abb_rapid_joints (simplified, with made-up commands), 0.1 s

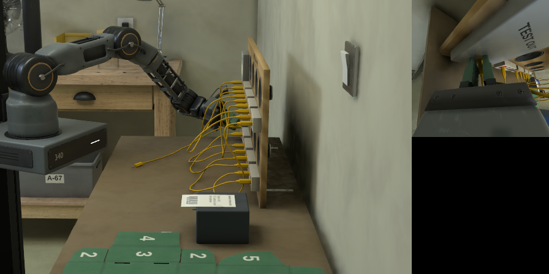R joints -68 72 64 87 -64 74, 450 525 65, 96 -2 -28, 23 -51 83, 13. Torso joints 504. Base. Camera 1283 -1488 568, -41 88 -25, 91 42 1
MoveAbsJ [-68.3,71.6,64.0,87.3,-64.3,73.6], v10, fine, tool0;
g_MoveTo 12.8;
Set_torso [503.6];
Set_base [0.0,0.0,0.0];

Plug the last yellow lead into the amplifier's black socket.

MoveAbsJ [-68.1,71.8,63.7,87.2,-64.0,73.4], v20, fine, tool0;
g_MoveTo 22.9;
